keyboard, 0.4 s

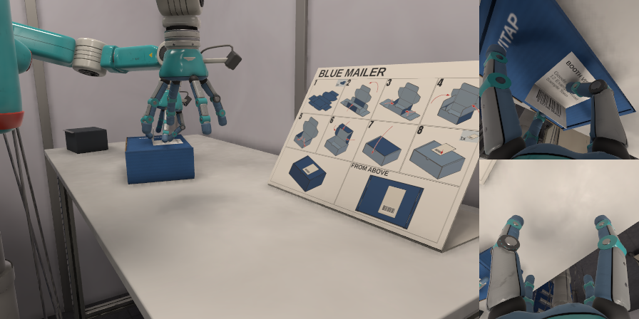R -95 77 666, 0 100 1, -84 1 -55, 126, tips 0 -72 123, 73 0 123, 0 73 123, -73 0 123. L -212 149 996, -21 98 -7, 93 22 28, 36, tips 0 23 120, 91 0 113, 0 -27 120, -90 0 114. Base. Camera 244, 0 21 98, 100 2 0

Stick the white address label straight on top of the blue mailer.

R> x1 L> a9 r1 s3 l1 z31 thumb 0 15 3 index 6 0 -5 middle 0 -15 3 ring -7 0 -6
